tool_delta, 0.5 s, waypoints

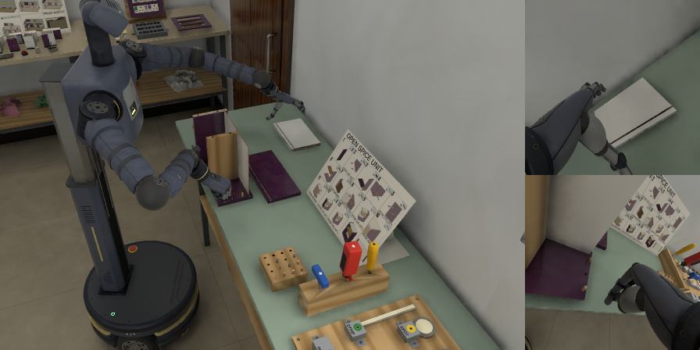R -141 1161 1296, 1 100 -2, 100 -1 1, 0, tips 10 59 114, 21 32 114, 6 48 64, -10 43 56, -22 42 51. L 113 1128 1809, 3 100 -6, -95 1 -31, 96, tips 15 36 106, 22 -130 107, 4 -130 108, -12 -131 104, -30 -123 86. Base. Camera 2086, 0 63 78, 100 -1 0

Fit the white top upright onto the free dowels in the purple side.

R500500500500500500501t502482510i500521509m501497500r500500500l500499500 L448457554499492496500t500500500i500500500m500500500r500500500l500498497 B500500500
